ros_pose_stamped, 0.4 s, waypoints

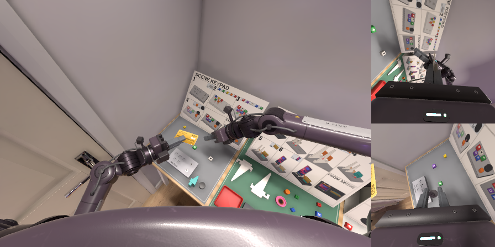R 466 -108 169, 25 58 -77, 58 -73 -36, 23. L 406 13 254, 50 -86 -9, 17 0 98, 0. Base. Head 0 54. Camera 126 -1 752, 58 0 -81, 0 -100 0
right_pose: {position: {x: 0.4661, y: -0.1079, z: 0.1693}, orientation: {x: -0.905, y: -0.258, z: -0.212, w: 0.262}}
right_gripper: {position: 0.0227}
left_pose: {position: {x: 0.4064, y: 0.0132, z: 0.2537}, orientation: {x: 0.696, y: 0.246, z: 0.127, w: 0.663}}
left_gripper: {position: 0.0000}
base: {forward: 0.0000, left: 0.0000, turn_left: 0.000}
head: {pan: 0.002, tilt: 0.948}

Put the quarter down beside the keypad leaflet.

right_pose: {position: {x: 0.5013, y: -0.1299, z: 0.0792}, orientation: {x: -0.984, y: -0.146, z: -0.059, w: 0.087}}
right_gripper: {position: 0.0000}
left_pose: {position: {x: 0.4068, y: 0.0138, z: 0.2535}, orientation: {x: 0.695, y: 0.246, z: 0.127, w: 0.663}}
left_gripper: {position: 0.0004}
